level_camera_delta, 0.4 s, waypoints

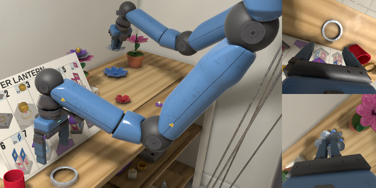R -85 554 1581, -23 88 41, 88 1 48, 16. L -219 631 839, 0 100 0, -42 0 -91, 94. Base. Camera 720, 3 45 89, 100 -7 0

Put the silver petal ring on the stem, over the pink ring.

R576441616500527499494 L500500500 B500500500
